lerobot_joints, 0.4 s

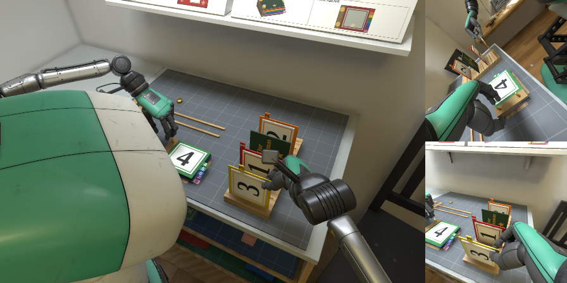R joints 100 54 -77 126 -97 52 -118, 443 13 143, -22 50 -84, 90 43 1, 0, tips 15 38 124, 16 53 126, 7 43 70, -10 40 62, -21 39 56. L joints 73 115 -62 122 135 -65 -68, 355 372 88, 2 0 -100, -39 92 -1, 34, tips 15 -22 124, 23 -72 126, 7 -72 125, -10 -41 61, -21 -39 56. Torso joints 160. Base. Camera 142 -237 667, 38 59 -71, 81 -59 -6
{"right_j1.pos": 99.5, "right_j2.pos": 53.7, "right_j3.pos": -76.8, "right_j4.pos": 126.3, "right_j5.pos": -97.3, "right_j6.pos": 51.9, "right_j7.pos": -118.4, "right_grip.pos": 0, "right_thumb_x.pos": 15.2, "right_thumb_y.pos": 38.4, "right_thumb_z.pos": 124.0, "right_index_x.pos": 16.3, "right_index_y.pos": 53.2, "right_index_z.pos": 125.6, "right_middle_x.pos": 6.5, "right_middle_y.pos": 43.4, "right_middle_z.pos": 70.1, "right_ring_x.pos": -9.9, "right_ring_y.pos": 39.9, "right_ring_z.pos": 61.7, "right_little_x.pos": -20.7, "right_little_y.pos": 39.2, "right_little_z.pos": 56.0, "left_j1.pos": 73.4, "left_j2.pos": 115.3, "left_j3.pos": -61.9, "left_j4.pos": 121.5, "left_j5.pos": 135.1, "left_j6.pos": -65.2, "left_j7.pos": -67.9, "left_grip.pos": 36, "left_thumb_x.pos": 14.8, "left_thumb_y.pos": -22.5, "left_thumb_z.pos": 124.4, "left_index_x.pos": 23.5, "left_index_y.pos": -71.8, "left_index_z.pos": 125.6, "left_middle_x.pos": 6.6, "left_middle_y.pos": -71.7, "left_middle_z.pos": 125.1, "left_ring_x.pos": -9.6, "left_ring_y.pos": -40.8, "left_ring_z.pos": 61.3, "left_little_x.pos": -21.5, "left_little_y.pos": -38.7, "left_little_z.pos": 56.3, "t1.pos": 160.3, "forward.pos": 0.0, "left.pos": 0.0, "turn_left.pos": 0.0}

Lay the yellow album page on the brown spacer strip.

{"right_j1.pos": 100.7, "right_j2.pos": 53.3, "right_j3.pos": -75.6, "right_j4.pos": 125.8, "right_j5.pos": -95.5, "right_j6.pos": 53.3, "right_j7.pos": -118.5, "right_grip.pos": 0, "right_thumb_x.pos": 16.3, "right_thumb_y.pos": 51.7, "right_thumb_z.pos": 119.3, "right_index_x.pos": 18.4, "right_index_y.pos": 40.1, "right_index_z.pos": 120.6, "right_middle_x.pos": 6.6, "right_middle_y.pos": 43.4, "right_middle_z.pos": 65.4, "right_ring_x.pos": -9.8, "right_ring_y.pos": 40.7, "right_ring_z.pos": 57.3, "right_little_x.pos": -20.6, "right_little_y.pos": 39.2, "right_little_z.pos": 52.5, "left_j1.pos": 72.0, "left_j2.pos": 107.6, "left_j3.pos": -60.1, "left_j4.pos": 100.3, "left_j5.pos": 134.5, "left_j6.pos": -76.5, "left_j7.pos": -76.2, "left_grip.pos": 36, "left_thumb_x.pos": 14.9, "left_thumb_y.pos": -21.8, "left_thumb_z.pos": 124.5, "left_index_x.pos": 23.5, "left_index_y.pos": -72.0, "left_index_z.pos": 125.6, "left_middle_x.pos": 6.6, "left_middle_y.pos": -71.8, "left_middle_z.pos": 125.0, "left_ring_x.pos": -9.6, "left_ring_y.pos": -40.6, "left_ring_z.pos": 64.2, "left_little_x.pos": -21.4, "left_little_y.pos": -38.3, "left_little_z.pos": 59.1, "t1.pos": 160.2, "forward.pos": 0.0, "left.pos": -0.1, "turn_left.pos": 0.0}
